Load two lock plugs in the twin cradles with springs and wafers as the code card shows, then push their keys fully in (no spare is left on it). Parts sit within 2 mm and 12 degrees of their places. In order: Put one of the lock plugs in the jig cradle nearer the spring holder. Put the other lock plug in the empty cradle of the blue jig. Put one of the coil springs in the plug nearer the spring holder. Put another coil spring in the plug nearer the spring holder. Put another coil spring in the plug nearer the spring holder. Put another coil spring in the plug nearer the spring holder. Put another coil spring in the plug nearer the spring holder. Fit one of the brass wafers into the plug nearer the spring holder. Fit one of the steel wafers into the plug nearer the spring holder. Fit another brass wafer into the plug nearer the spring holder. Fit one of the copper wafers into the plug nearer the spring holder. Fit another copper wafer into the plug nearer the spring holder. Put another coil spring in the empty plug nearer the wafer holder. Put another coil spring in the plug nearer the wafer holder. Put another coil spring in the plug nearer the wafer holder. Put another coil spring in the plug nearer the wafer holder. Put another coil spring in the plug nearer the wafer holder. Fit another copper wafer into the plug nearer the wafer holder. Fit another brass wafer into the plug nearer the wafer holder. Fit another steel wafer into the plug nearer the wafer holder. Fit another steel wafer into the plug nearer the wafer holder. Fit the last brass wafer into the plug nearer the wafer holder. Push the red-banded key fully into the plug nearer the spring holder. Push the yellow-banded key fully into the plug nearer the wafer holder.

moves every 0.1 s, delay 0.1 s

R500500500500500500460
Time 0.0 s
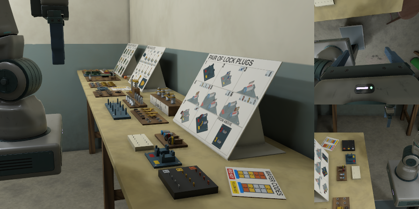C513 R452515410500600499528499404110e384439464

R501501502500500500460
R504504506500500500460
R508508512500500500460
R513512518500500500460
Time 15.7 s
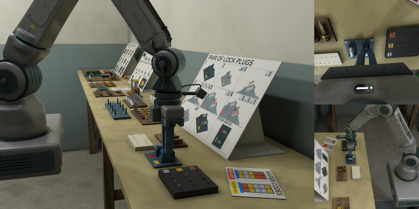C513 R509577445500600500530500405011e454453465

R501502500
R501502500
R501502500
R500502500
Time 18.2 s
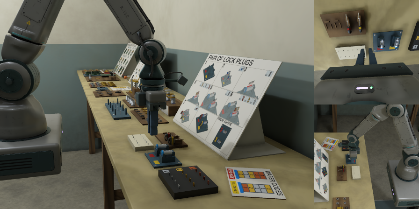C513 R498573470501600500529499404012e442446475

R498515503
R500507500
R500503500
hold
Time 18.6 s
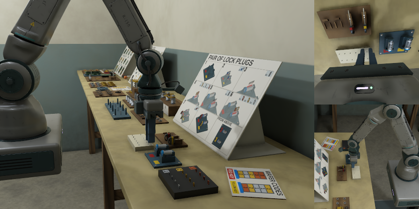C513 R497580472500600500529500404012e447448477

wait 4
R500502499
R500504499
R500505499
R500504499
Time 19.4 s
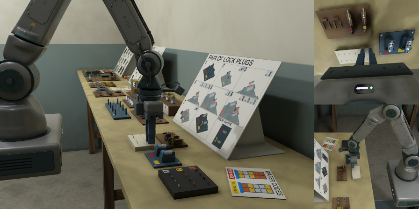C513 R497580472500600500529500404012e447449477

hold
hold
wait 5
R500500500500500500488
hold
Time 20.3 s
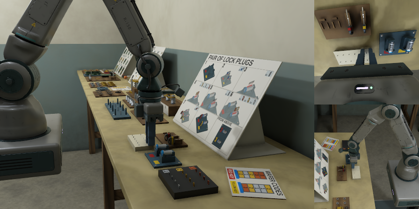C513 R497581472500600500529500404012e448449477

hold
hold
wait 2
R500496500
R500491499
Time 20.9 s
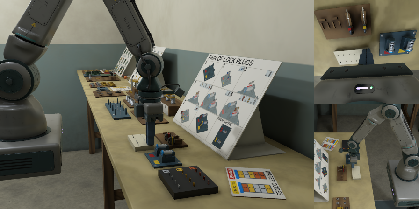C513 R497581472500600500529500404001e448449477

R501483498496500499500
R503477494492500498500
R510479484489500497500
R516486473489500497500
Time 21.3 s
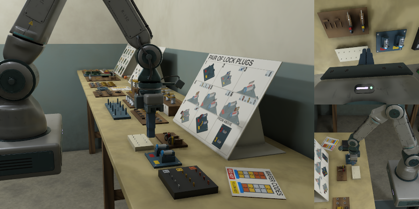C513 R498574470502600493529493404001e443447478

R518496470489499497500
R515503474489499497500
R509508484489500496500
R504509491490500497500
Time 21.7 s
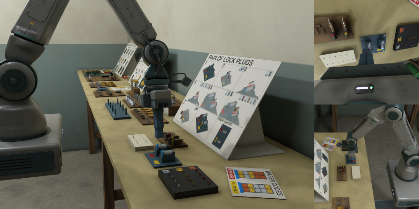C513 R504573459507597476528475407001e445448483

R500506497493500498500
R500502499
hold
hold
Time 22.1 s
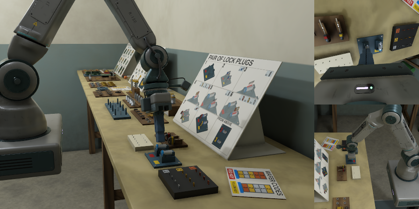C513 R505575458509595471528469409001e446450488

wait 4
R501501500
R501502500
hold
R500502500
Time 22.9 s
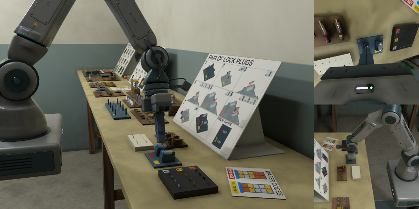C513 R505575458509595471528469409001e447450488

hold
R499501499
hold
hold
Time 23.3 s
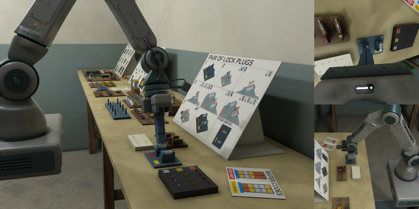C513 R505576458509595471528469409001e447450488

hold
hold
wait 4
R500500500500500500511
hold
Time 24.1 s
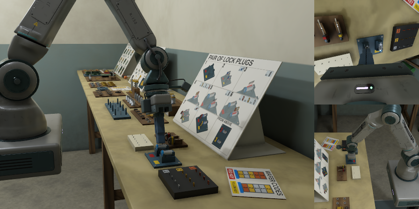C513 R505576458509595471528469409004e447450488

hold
hold
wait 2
R500496500
R499492501
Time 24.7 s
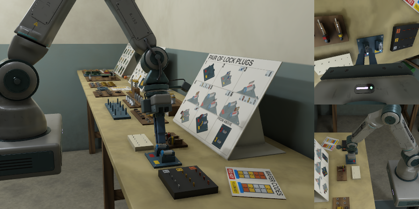C513 R505576458509595471528469409012e447450488

R493488506503499501500
R485488512507500502500
R475492518509500503500
R469499522509500503500
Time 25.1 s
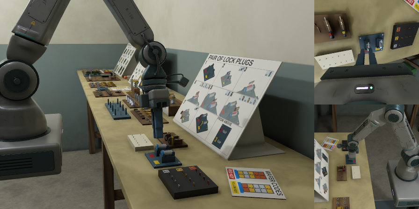C513 R501571461508597476528475407012e440446483

R472510522508500503500
R480518516508500503500
R489521509509500503500
R496519505509500503500
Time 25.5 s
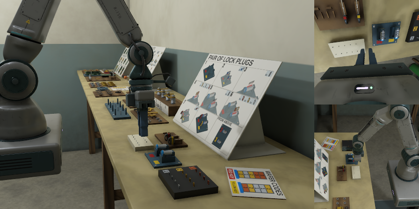C513 R491575468504599486529485405012e438445481

R499515502509500503500
R500510502508500502500
R500504501506500501500
hold
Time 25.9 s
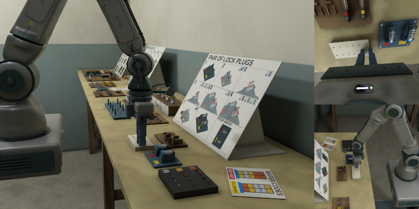C513 R490581470500600498530498405012e444447476

hold
R500500500
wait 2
R500500500500500500488
hold
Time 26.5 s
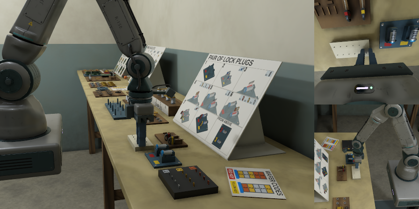C513 R490581470500600500530500405012e445447475

hold
hold
hold
hold
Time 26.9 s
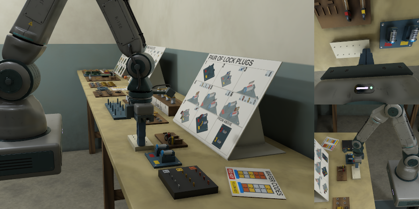C513 R490581470500600500530500405001e445447475

R500497500
R500492500499500500500
R501485499496500499500
R503480497493500498500
R512479491492500497500
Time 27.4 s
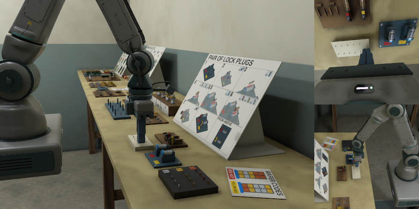C513 R490578470501600498530498404001e442446475

R522482484492500497500
R530490480492500498500
R531497480491500498500e517509513
R524505484491500498500
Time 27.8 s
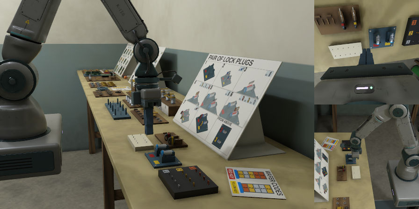C513 R499571463505599486529485405001e442446480

R516509488491500497500
R508510492491500497500
R504508495491500497500
R501505498
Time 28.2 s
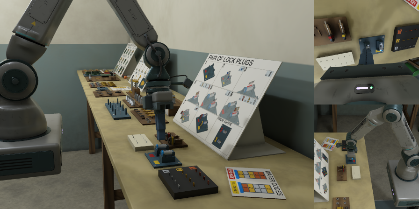C513 R505574459508596474528473408001e447450487

R500503499
R500502498
R500502499
R499501500
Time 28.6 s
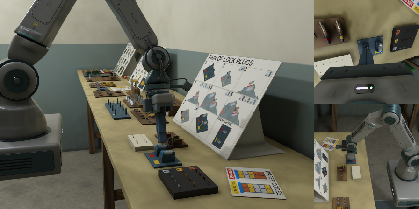C513 R506576458509595471528470409001e447450488

hold
R499501499
R501501500
hold
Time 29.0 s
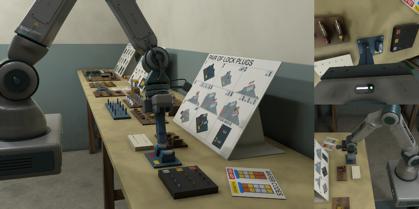C513 R505576458509595471528470409001e448451488

hold
hold
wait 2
R500500500500500500511
hold
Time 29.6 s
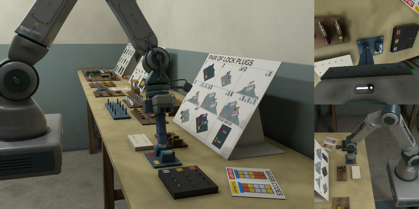C513 R506576458509595471528470409001e448451488

hold
hold
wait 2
R500495500
R499491501
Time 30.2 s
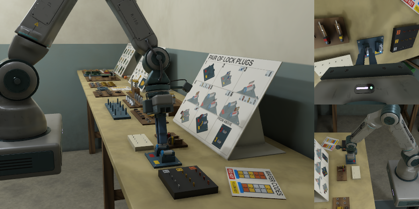C513 R506576458509595471528470409011e448451488

R495487508503500501500
R489487518506500502500
R483491529508500502500
R479498536509500503500
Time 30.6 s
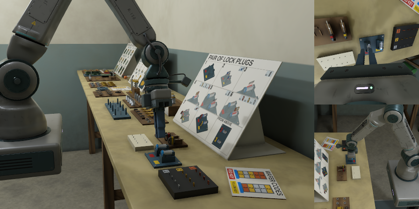C513 R503571463507597476528475407011e441447485

R481509534509500503500
R486517526509500503500
R492521515509500503500
R497521507509500503500
